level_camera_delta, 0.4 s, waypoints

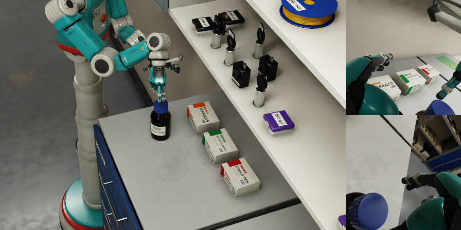R -14 1176 1404, 0 100 0, 0 0 -100, 63, tips 10 -8 81, 16 69 82, 4 70 83, -6 26 44, -14 26 39. L -15 1165 1502, 4 26 -97, -100 0 -4, 63, tips 10 25 70, 13 -89 70, 3 -88 71, -8 -88 68, -20 -83 55. Camera 1362, 1 67 74, 100 -2 0

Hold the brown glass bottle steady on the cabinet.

R500500501t500500500m499500500r500500500l500500500 L500556501t500500500i500500498m500500500r500500500l500499499
